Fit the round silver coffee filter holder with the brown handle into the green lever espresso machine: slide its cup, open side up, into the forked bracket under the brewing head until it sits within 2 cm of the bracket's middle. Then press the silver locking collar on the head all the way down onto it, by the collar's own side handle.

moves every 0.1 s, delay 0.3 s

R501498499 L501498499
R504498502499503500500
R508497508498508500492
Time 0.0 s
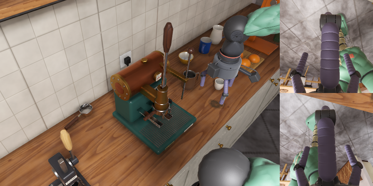C545 R568644399500600500502500600102e643547369 L530637289500600500502500600102e602554243

R515496517496515501500 L502499499
R521495526494523501492
R526493534492529502500
R529493540491534503493
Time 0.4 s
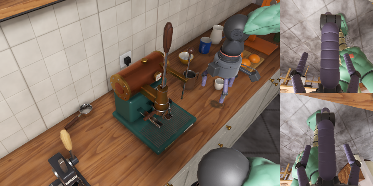C545 R569644401500600498507502600094e644547370 L530637289500600500502500600102e602554243

R530493543491536504500
R530493544491537505494 L501498498
R528492545492537506500
R526491546493538507494
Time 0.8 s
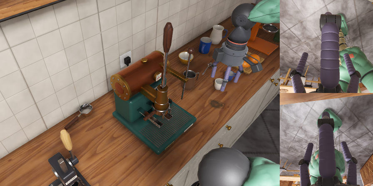C545 R579642415494599489544513589081e648547373 L530637289500600500502500600102e602554243

R524491546493538508500
R523491547494537509495
R522491548495537509500
R520491549496537510494
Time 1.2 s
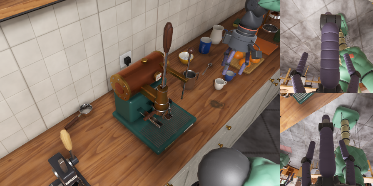C545 R587640430481597485576525561070e652548377 L530637289500600500502500600102e602554243

R519490549498537511500
R518490549499538511495
R516490550500538511500
R515490551501538511495
